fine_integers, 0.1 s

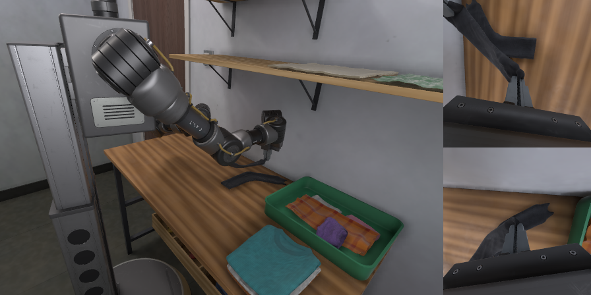R 642 -31 116, 21 22 -95, 55 -83 -7, 4. L 434 56 117, 34 -11 -93, -94 -13 -32, 3. Base. Camera 23 -791 585, 41 81 -41, 90 -43 5
64213,-3061,11634,-28404,-8440,-3937,355,43448,5563,11671,-22063,19712,-5005,312,0,0,0

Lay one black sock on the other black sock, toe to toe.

64803,-2961,11617,-28412,-8423,-3936,0,43665,5269,11657,-22141,19608,-4992,0,-1,0,-1
